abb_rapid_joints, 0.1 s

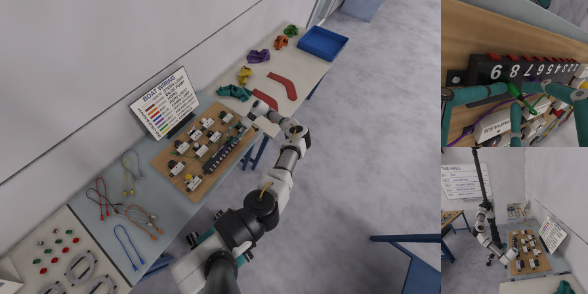R joints 64 72 -100 56 -33 78 53, 474 -450 50, 1 70 -71, -1 71 70, 24, tips 0 -18 200, 15 9 199, -15 11 200. Torso joints 444. Base. Camera 31 -49 1098, 38 -27 -89, -59 -81 0
MoveAbsJ [64.4,71.7,-100.0,55.9,-33.3,78.1,53.3], vmax, fine, tool0;
g_MoveTo 23.7;
Set_thumb [0.0,-18.2,199.8];
Set_index [15.2,8.9,199.5];
Set_middle [-15.4,11.0,199.5];
Set_torso [444.4];
Set_base [0.0,0.0,0.0];

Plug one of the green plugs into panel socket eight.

MoveAbsJ [65.1,72.6,-99.8,57.7,-34.1,77.5,54.4], vmax, fine, tool0;
g_MoveTo 27.9;
Set_thumb [0.0,-18.7,199.8];
Set_index [17.1,8.3,199.5];
Set_middle [-19.0,9.0,199.5];
Set_base [0.2,0.0,0.0];
